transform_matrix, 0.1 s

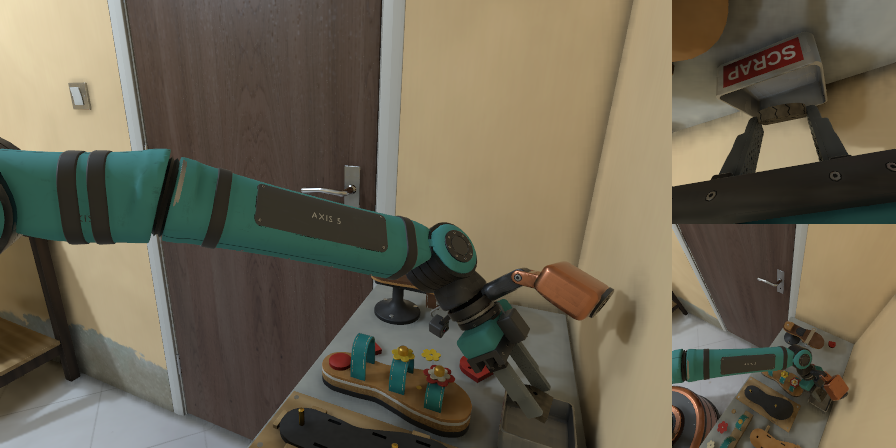R 890 -369 67, 22 -65 -73, 95 32 0, 47. Camera 414 -575 459, 55 78 -32, 82 -58 0
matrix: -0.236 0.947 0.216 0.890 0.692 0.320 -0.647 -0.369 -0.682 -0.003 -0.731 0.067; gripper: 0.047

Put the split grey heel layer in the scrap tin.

matrix: -0.231 0.950 0.211 0.890 0.694 0.313 -0.649 -0.373 -0.682 -0.004 -0.731 0.066; gripper: 0.036
